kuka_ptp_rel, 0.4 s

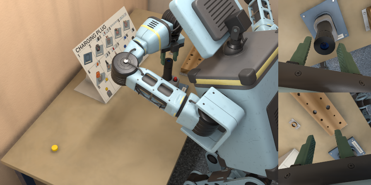R joints 143 57 -86 121 -66 104 -10, 395 -255 227, 0 -1 -100, -97 23 0, 40. L joints 133 14 -81 106 -74 98 -110, 393 -1 195, 1 0 -100, -42 -91 0, 52. Torso joints 385. Base. Camera -183 931 1091, 44 -55 -71, -78 -63 0

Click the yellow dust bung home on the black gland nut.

R: PTP_REL {A1 -0.19, A2 -0.08, A3 -0.12, A4 0.03, A5 -0.14, A6 -0.15, A7 0.04}
L: PTP_REL {A1 1.29, A2 7.25, A3 0.42, A4 2.27, A5 1.94, A6 1.48, A7 0.59}
L: GRIP(46.7)
SET_torso({t1 1.2})
